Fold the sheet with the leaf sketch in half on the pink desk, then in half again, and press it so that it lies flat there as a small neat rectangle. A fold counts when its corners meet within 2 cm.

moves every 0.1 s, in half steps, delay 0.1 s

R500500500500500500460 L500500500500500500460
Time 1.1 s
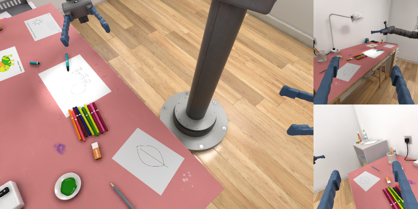C556 R445605381535507406407513467124e461612516 L585612320403507525526514596124e699576362

R505512485503498503460 L496508500506494493460
R512528461507494506460 L487518501516488485460
R520544436510490509500 L481528501525480477500
R522550426511486511460 L478534500531476475460
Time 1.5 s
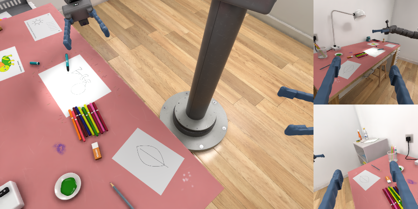C556 R447607378536510407407512465101e460612514 L584614320403511522522508597106e699574362

R523552424512486513460 L479536502533474474460
R524552426512486513460 L479536502531472475460
R526554425514488514460 L477536501532470477460
R526554425514488514462 L477536501530470477474
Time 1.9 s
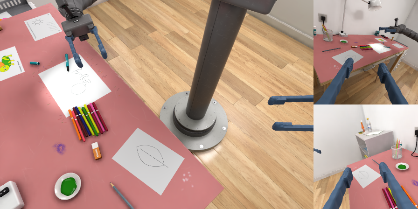C556 R451616365543518412410508458052e453612502 L581620321403522510507487599047e701570364

R524554426513488512500 L477538501530470479500
R523552424513488512500 L477538501531468481500
R524552426513488512500 L477538503532466483500
R524552426513488512500 L477538501530466484500
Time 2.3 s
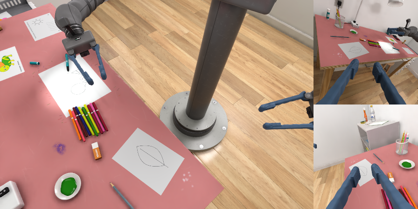C556 R455625352548528417413505452028e449613488 L577626321406533498487469594035e701567363

R520544438511490511500 L481532501524470486500
R513532456507492508500 L486524502518480491500
R508520473505496507500 L492516501511486496500
R505514481504498505500 L494510500507490497500
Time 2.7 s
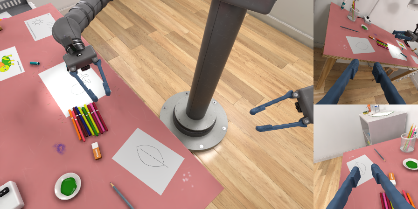C556 R458632342551536422416504447028e447613474 L574631321410541488469458585035e699564359

R506512483503498503500 L494510500506490498500
R506512483503498503500 L494510500506492498500
R504512483503496503500 L496510500507492497500
R506512483 L496510500507492497500
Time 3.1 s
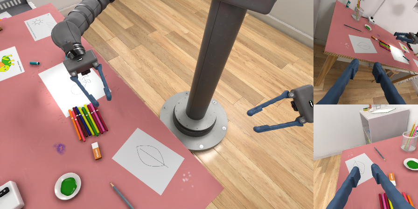C556 R459635339551538423416503445028e447613470 L572633321411543484464455582035e698564358

R506512483503496503500 L496512500507492497500
R506516478503496503500 L494512500507488497500
R508518473504496505500 L491514499509486496500
R510522470504496505500 L489516500511484496500
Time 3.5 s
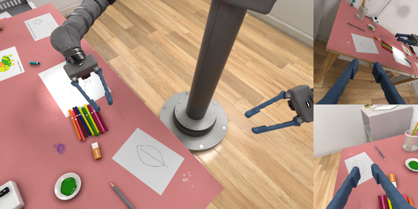C556 R460637335553540425418503443028e447613466 L572635321413545481459452578035e697564357

R511522470505496507500 L487518501512484497500
R512526465507494506500 L487522501514482497500
R515536453507492508500 L483530505518474497500
R521546440511490511500 L478538505521466498500
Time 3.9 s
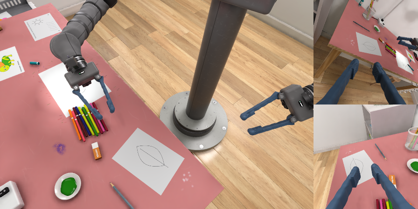C556 R462641330554544428419502441028e448613459 L569638321416548476450448569035e696568356

R524554432512488513500 L474544504522460502500
R525560434512488513500 L473546502521458504500
R527566439513488512500 L470546501521458509500
R528572448514488514500 L469546504520458511500
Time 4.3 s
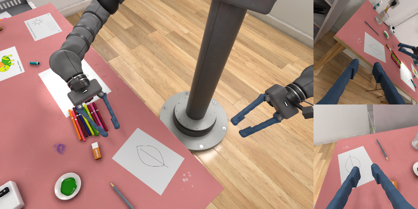C556 R466651319556552435424501435028e451611443 L565646322422551464438439549035e694582358

R531576455512488514500 L468548502518458517500
R529572465512488513500 L471544503513462516500
R520550479 L482530503509474511500
hold
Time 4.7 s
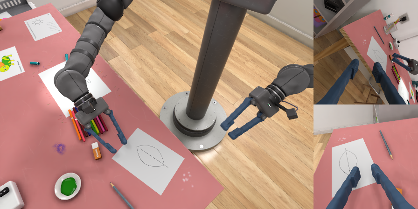C556 R471663311556560443429500430028e458608428 L560653322427548451435429527035e688604367

hold
hold
R500520500 L487516501503488512500
R500540500 L477530501506476521500
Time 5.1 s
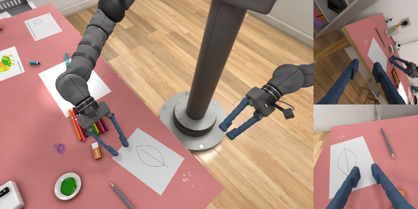C556 R471665311556561444429500429028e459607425 L559654322429548449435428524035e687609370

R501550502 L468544502508470531500
R500542500 L468544502508470536500
R498526501 L468546502508472540500
R503512503501502502500 L468544502506476543500
